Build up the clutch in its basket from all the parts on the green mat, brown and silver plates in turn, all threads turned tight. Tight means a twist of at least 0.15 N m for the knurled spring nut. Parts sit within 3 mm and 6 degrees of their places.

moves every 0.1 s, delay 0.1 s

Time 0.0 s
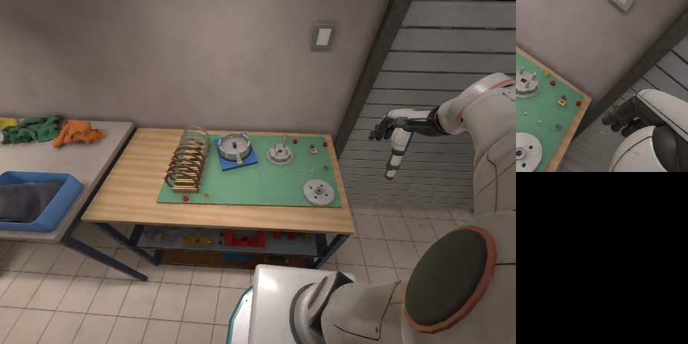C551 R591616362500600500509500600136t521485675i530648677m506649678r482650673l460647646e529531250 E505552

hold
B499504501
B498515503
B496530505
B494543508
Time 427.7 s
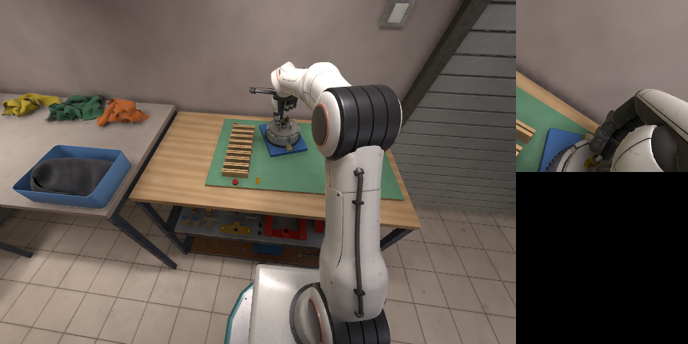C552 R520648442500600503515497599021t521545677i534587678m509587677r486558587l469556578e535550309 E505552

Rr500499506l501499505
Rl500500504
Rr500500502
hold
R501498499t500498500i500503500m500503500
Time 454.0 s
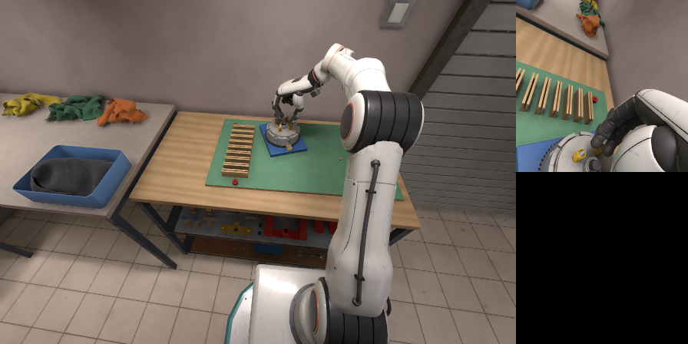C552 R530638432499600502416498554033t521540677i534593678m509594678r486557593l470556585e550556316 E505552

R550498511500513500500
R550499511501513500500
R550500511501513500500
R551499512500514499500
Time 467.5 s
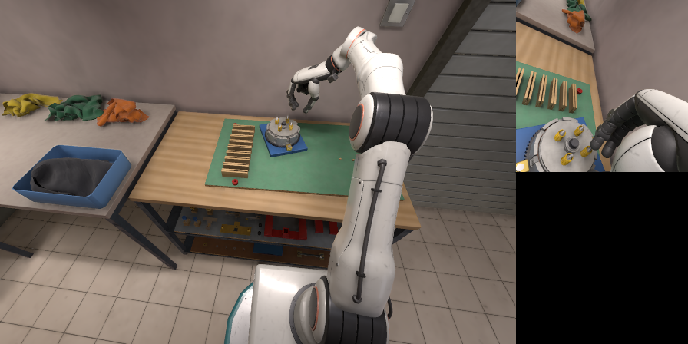C552 R543629436499600503419498558028t521542677i534591678m509591677r486557594l470555585e554558317 E505552

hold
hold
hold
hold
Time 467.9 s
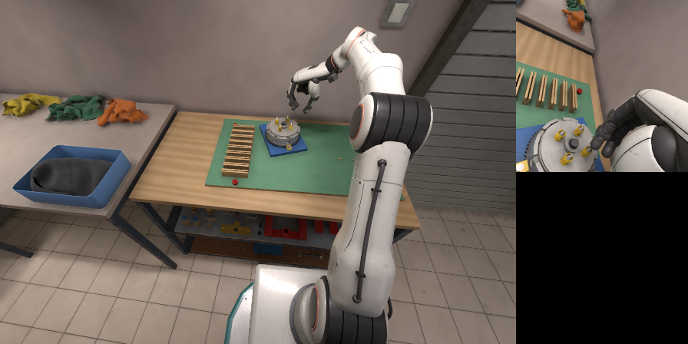C552 R543629436499600503419498558028t521542677i534591678m509591677r486557594l470555585e554558317 E505552

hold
R507500499500502500500t500498500i500502500m500502500
R514500500500504500500m500503500
R525501500500507500500i500502500
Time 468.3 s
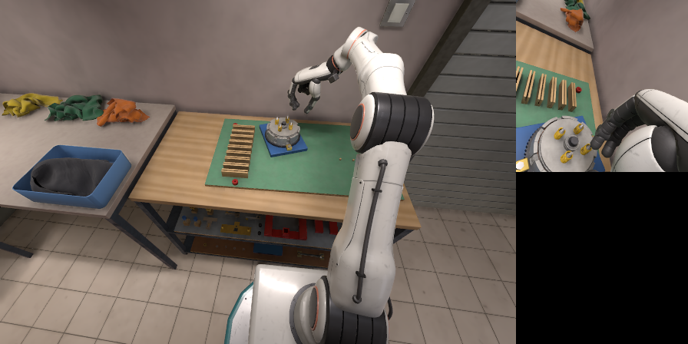C552 R546629436499600502420498560031t521540677i534592678m509593677r486557594l470555585e555558317 E505552

R535502501500510500500
R545503502501512500500
R550503502501514500500
R552503502500515500500
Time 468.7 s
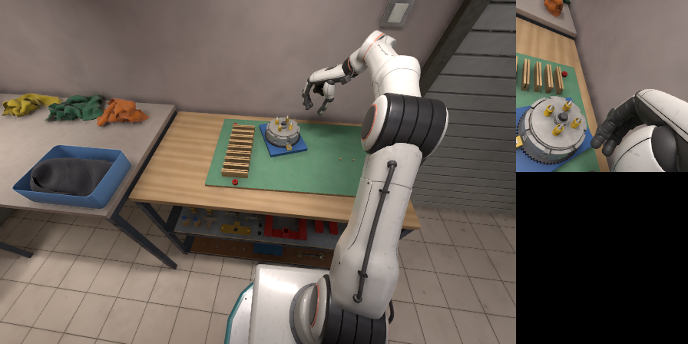C552 R564630437499600503433497574032t521540677i534593678m509594678r486557594l470555585e561558316 E505552

R552503502500515500500
R552503502500515500500
R552503502501515499500
R552504503501515499500
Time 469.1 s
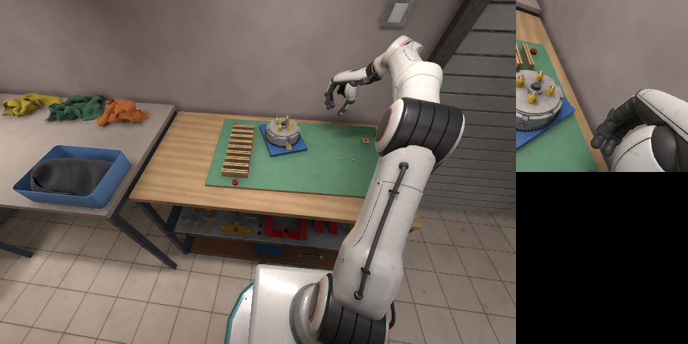C552 R584632439499600502449497586032t521540677i534593678m509594678r486557594l470555585e566560316 E505552

R551503503500514499500
R552504502500514499500
R552503502501515499500
R552503503501515499500
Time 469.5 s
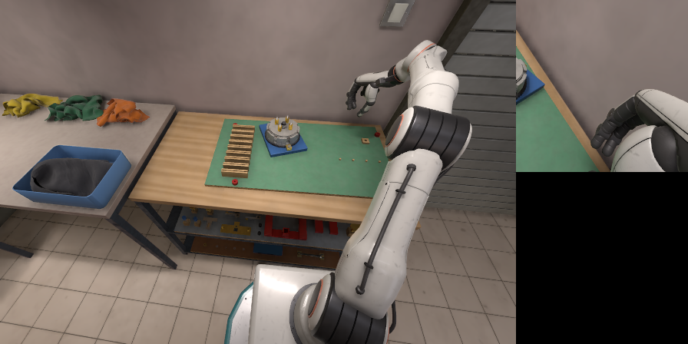C552 R607634440499600502469497595032t521540677i534593678m509594677r486557594l470555585e574565317 E505552

R551503503501515499500
R550505503500515499500
R549507503500514499500
R542516504501512499500
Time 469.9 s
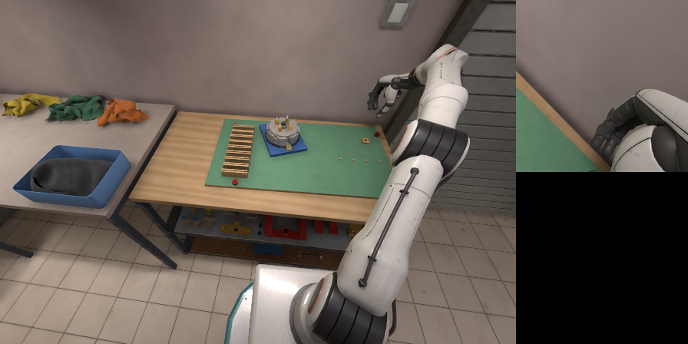C552 R630635446499600502493498600032t521540677i534593678m509594677r486557594l470555585e582576324 E505552

R534524504501509499500
R525532504500507498500
R517536504500505498500
R510533503
